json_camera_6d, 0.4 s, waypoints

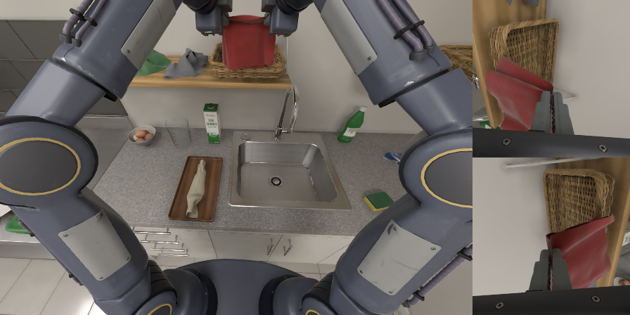R 84 -354 437, -16 -37 91, -2 93 37, 3. L -32 -358 441, 25 -35 90, 2 -93 -37, 3. Base. Head 3 48. Camera 693, 0 -67 -74
{"right": {"position": [0.084, -0.354, 0.437], "rotation": [0.986, -0.040, 0.160, -0.022, 0.928, 0.371], "gripper": 0.003}, "left": {"position": [-0.032, -0.358, 0.441], "rotation": [-0.968, -0.112, 0.222, 0.022, -0.928, -0.371], "gripper": 0.003}, "base": [0.000, 0.000, 0.000], "head": [0.052, 0.835]}

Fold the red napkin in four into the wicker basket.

{"right": {"position": [0.087, -0.407, 0.466], "rotation": [0.987, -0.073, 0.145, -0.011, 0.861, 0.508], "gripper": 0.000}, "left": {"position": [-0.030, -0.411, 0.470], "rotation": [-0.967, -0.139, 0.213, 0.011, -0.860, -0.511], "gripper": 0.004}, "base": [0.000, 0.000, 0.000], "head": [0.051, 0.834]}
